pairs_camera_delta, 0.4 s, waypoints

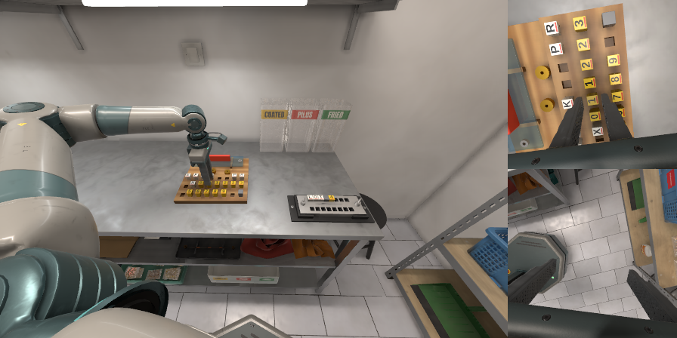R 571 253 184, 0 76 65, 91 27 -31, 128. L -186 39 694, 0 75 66, -1 66 -75, 33. Base. Head 24 41. Camera 550, 0 -75 -66

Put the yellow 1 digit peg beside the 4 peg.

R: position x=+0 y=+0 z=+0 rotation rx=+0.1 ry=+0.0 rz=+0.0 | L: position x=+1 y=+17 z=+15 rotation rx=+0.0 ry=-0.4 rz=-0.3 | base forward=+0 left=+0 turn_left=+0.0 | head pan=-0.1 tilt=+0.0
